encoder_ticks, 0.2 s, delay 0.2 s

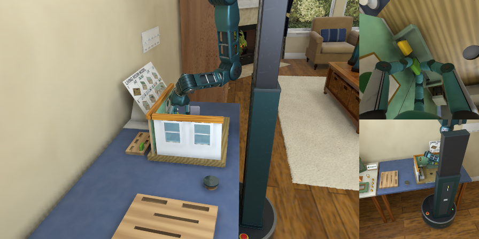R joints -51 -17 114 -54 -107 -79, 283 60 94, 19 -15 -97, -48 85 -23, 25, tips 0 -26 152, 9 5 147, -23 13 153. Torso joints 788. Base. Camera -2 1139 631, 22 -87 -44, -97 -22 -5
1468,1857,3340,1438,829,1145,25,0,-26,152,9,5,147,-23,13,153,788,0,0,2048

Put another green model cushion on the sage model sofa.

1485,1851,3344,1458,851,1151,10,0,-14,148,9,5,147,-8,5,146,788,0,0,2048
